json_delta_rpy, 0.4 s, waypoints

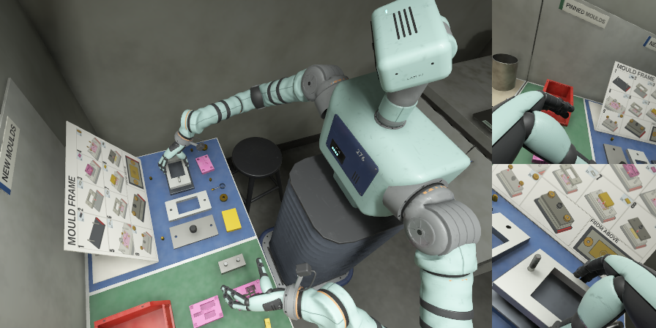R 527 -320 842, 0 18 -98, 100 2 0, 70, tips 13 -1 104, 18 81 105, 3 81 105. L 439 165 1029, 21 -87 -44, -94 -30 15, 81, tips 13 10 103, 18 -89 104, 3 -89 105. Base. Camera 512 307 1682, -23 -54 -81, -94 34 4

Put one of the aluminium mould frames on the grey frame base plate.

{"right": {"position": {"x": -0.1, "y": -0.1, "z": -10.2}, "rotation": {"roll": 0.0, "pitch": 0.0, "yaw": -0.1}, "grip": 0.68, "thumb": {"thumb_x": 0.5, "thumb_y": 26.0, "thumb_z": -1.0}, "index": {"index_x": -1.0, "index_y": -17.5, "index_z": 0.5}, "middle": {"middle_x": 0.5, "middle_y": -9.0, "middle_z": 0.0}}, "left": {"position": {"x": 0.1, "y": 0.0, "z": -0.1}, "rotation": {"roll": -0.1, "pitch": 0.0, "yaw": 0.0}}, "base": {"forward": 0.1, "left": 0.1, "turn_left": 0.0}}
